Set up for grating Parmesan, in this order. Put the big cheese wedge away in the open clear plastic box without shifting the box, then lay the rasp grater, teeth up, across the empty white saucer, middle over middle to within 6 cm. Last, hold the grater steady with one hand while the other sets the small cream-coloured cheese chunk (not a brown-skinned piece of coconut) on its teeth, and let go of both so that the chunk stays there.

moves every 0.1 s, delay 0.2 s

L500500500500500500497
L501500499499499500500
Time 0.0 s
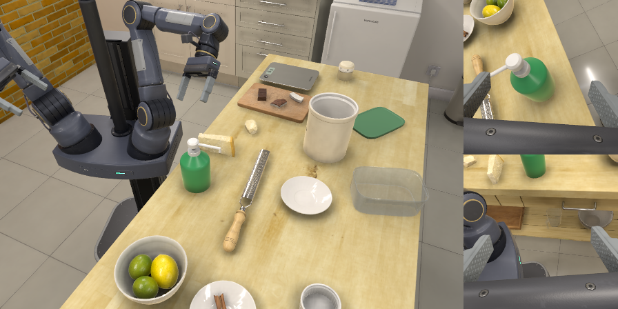C542 R359635457579561489480507402110e289611538 L467644471470565430432536564110e418611552

L502500496498497501500
L503501492496493501496
L505502487494489501500
L507501484492485502497
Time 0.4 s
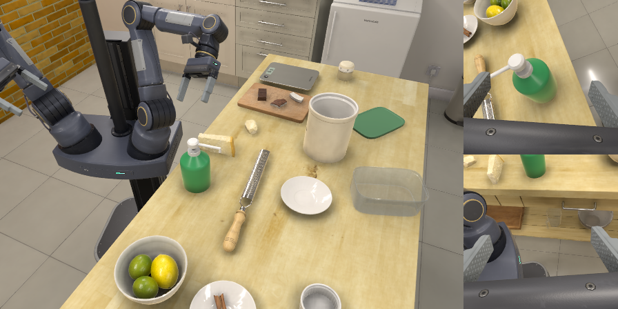C542 R359635457579561489480507402110e289611538 L468644468474562426427538557106e417611552

L509500483490484502500
L511500483489483502497
L512499484490483502500
L513498486490484502497
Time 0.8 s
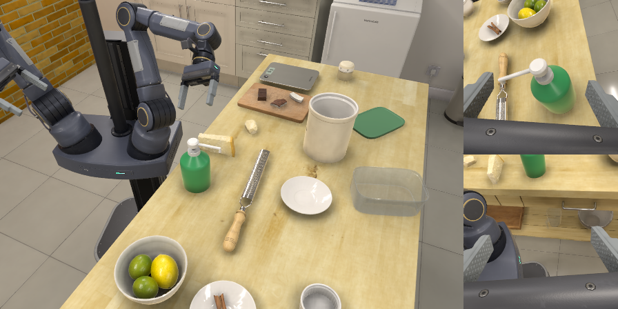C542 R359635457579561489480507402110e289611538 L472645462490551415416542535100e411612552

L514498487489484502500
L515497489489484503497
L515497491489483503500
L516497494489483503497
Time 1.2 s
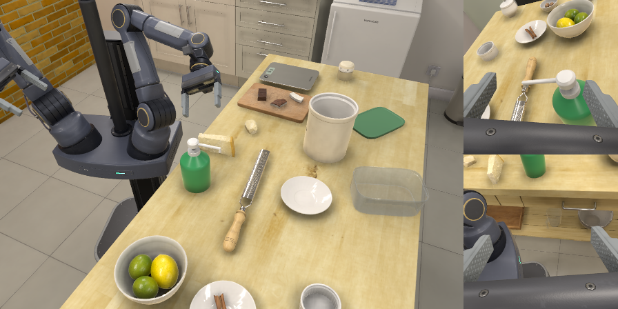C542 R359635457579561489480507402110e289611538 L477644456509537408410542508094e407614553

L516497496490483503500
L517499499491484504497
L517500501491484504500
L517501504491483505497
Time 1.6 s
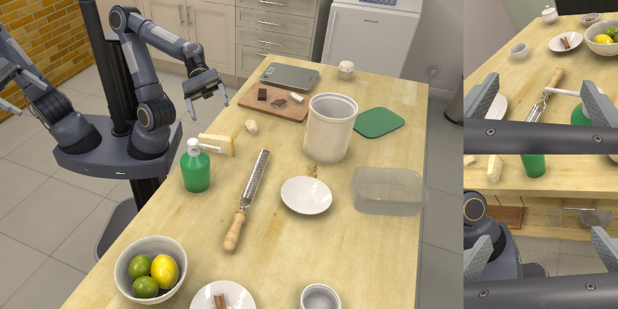C542 R359635457579561489480507402110e289611538 L484643454531524408409536479088e404616554

L517503506492483505500
L516505508494484505497
L513507509495486505500
L511509509497487506497
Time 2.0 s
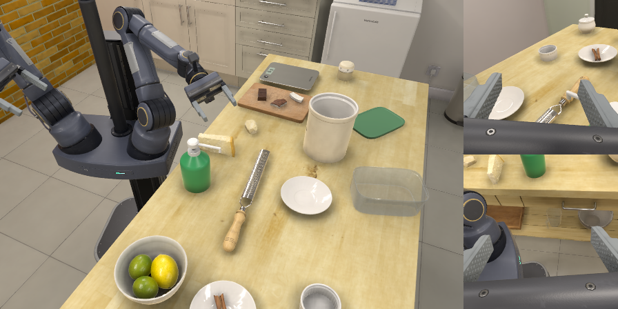C542 R359635457579561489480507402110e289611538 L492644457552517416415525453082e407619560

L512511511497487507500e528515524
L512513514497484507497
L511515516497483508500e511505507
L509520517499483510497e498497497
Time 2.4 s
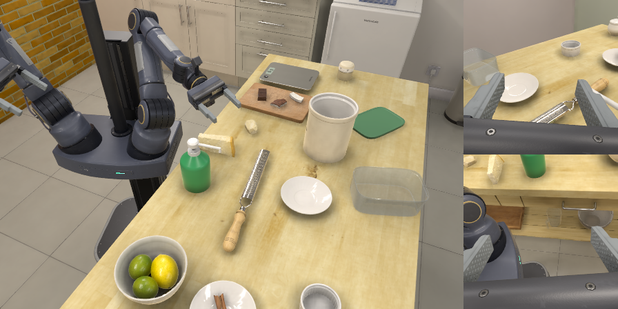C542 R359635457579561489480507402110e289611538 L496649462566519427425514435076e418625570

L506523519500483512500e488492490
L503525520502484513497e482491487
L500526520503486513500e484493489
L496528520503487514497
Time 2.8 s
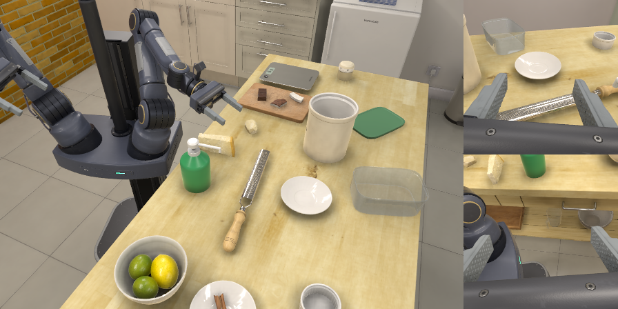C542 R359635457579561489480507402110e289611538 L499658470578530445442503419070e414623567

L493527519503488514500
L489526518504489515497
L486525517504490517500
L482524515503491517497
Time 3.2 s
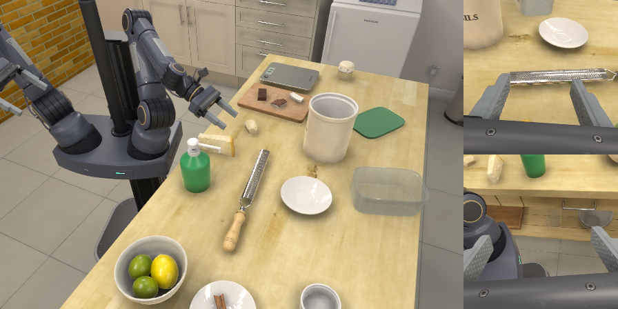C542 R359635457579561489480507402110e289611538 L495670478578550461458496409064e411622566

L480521513502492517500
L478518512501493518497
L479514509500494516500
L482510505500495513500
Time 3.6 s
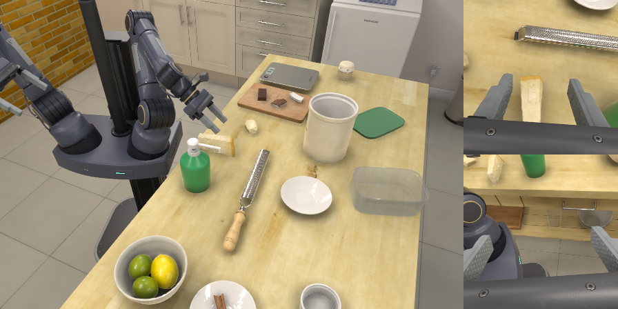C542 R359635457579561489480507402110e289611538 L487680484566569472471489405058e413625569

L487506503500497510500
L492503502499498507500
L497502501
hold
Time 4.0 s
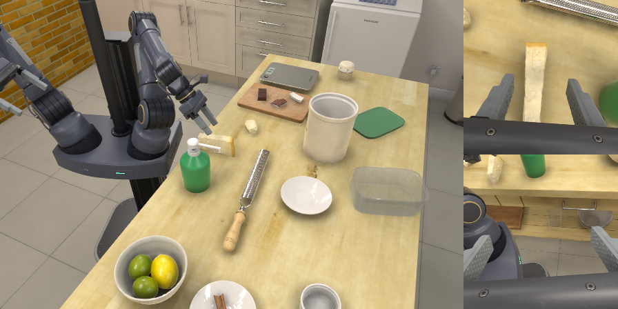C542 R359635457579561489480507402110e289611538 L480683486556578474478484404058e414626571

L500500500
hold
hold
L501503500
L501508500
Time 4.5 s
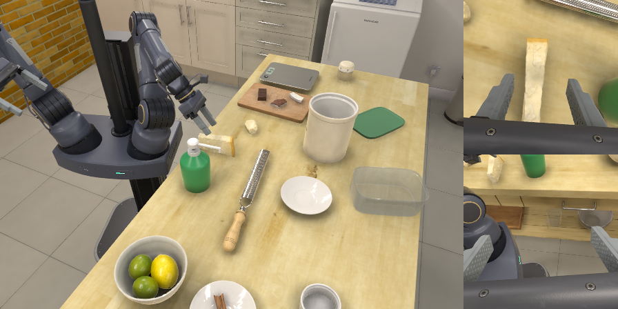C542 R359635457579561489480507402110e289611538 L480683486556579474478484404058e414627571

L500515500
L500521499
L501521499
L501518500
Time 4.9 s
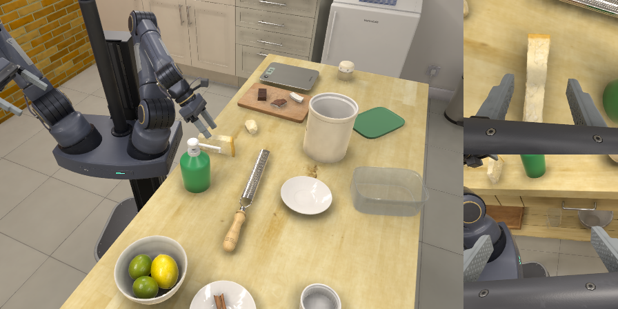C542 R359635457579561489480507402110e289611538 L480689486556579474478484404058e414625569

L500514500
L500508500
L500503500
hold
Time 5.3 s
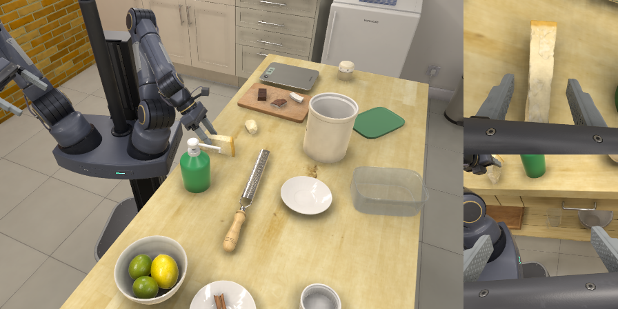C542 R359635457579561489480507402110e289611538 L480695486556579474478484404058e414622566

hold
L501500500500500500493
hold
hold
L500500500500500500493
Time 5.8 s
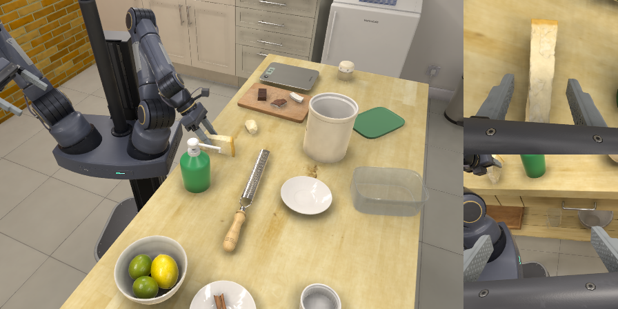C542 R359635457579561489480507402110e289611538 L480695486556579474478484404051e414621566

hold
L500500500500500500493
hold
L500500500500500500493
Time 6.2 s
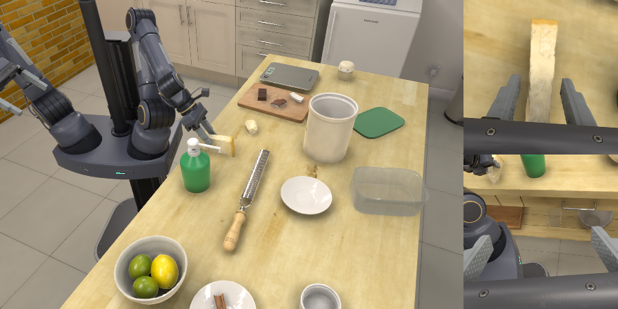C542 R359635457579561489480507402110e289611538 L480695486556579474478484404037e414621566

hold
L500500500500500500493
hold
hold
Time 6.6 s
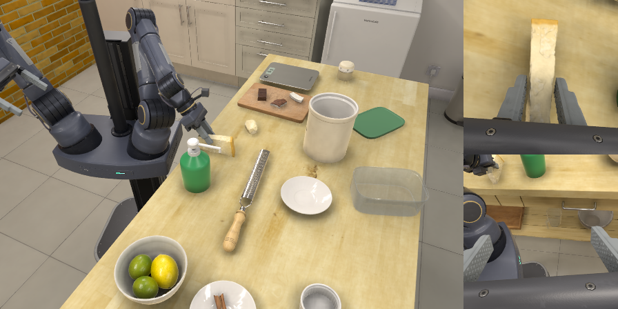C542 R359635457579561489480507402110e289611538 L480695486556579474478484404028e414621566

L501498500
L502492499500500501493
L506483498500500500504
L512471495500499499500
L520465491
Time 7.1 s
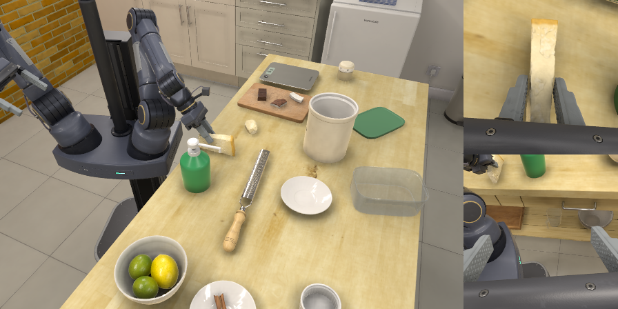C542 R359635457579561489480507402110e289611538 L481692485556579474478484404028e415622567

L533470484500498500500
L543479478500498499500
L548485474500497499500
L549488474500497499500
